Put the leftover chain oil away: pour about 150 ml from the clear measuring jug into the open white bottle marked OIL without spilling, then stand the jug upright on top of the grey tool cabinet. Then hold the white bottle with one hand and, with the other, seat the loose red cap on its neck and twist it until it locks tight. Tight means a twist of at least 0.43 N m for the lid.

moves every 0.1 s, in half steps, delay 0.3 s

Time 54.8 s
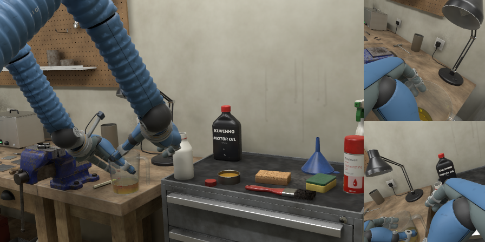C510 R461582578441561553567500574154t526483696i537667698m507668700r478668694e438457470 L440607622566568531543500410110t526494698i537358699m507357700r478363694e366475526

Lr500485499
Lr500491500
Lt500501500
hold
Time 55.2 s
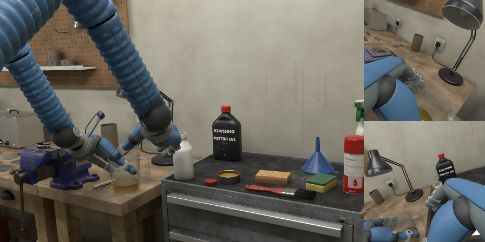C510 R461582578441561553567500574154t526483696i537667698m507668700r478668694e438457470 L440607622566568531543500410146t526511698i537339700m507340700r478343693e366475526

hold
hold
hold
hold
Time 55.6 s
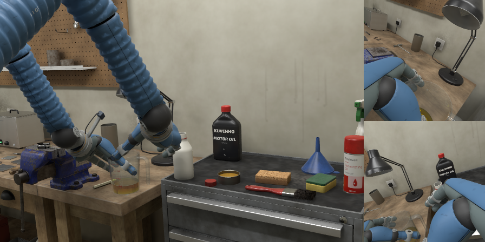C510 R461582578441561553567500574154t526483696i537667698m507668700r478668694e438457470 L440607622566568531543500410150t526513698i537337699m507337700r478336694e366475526

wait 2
L496496497
L496492497e494510515
R496498500 L495484496e483502523
R492498507e518514504 L492466493e468486529
R487500521e530516499 L486446492e452470534
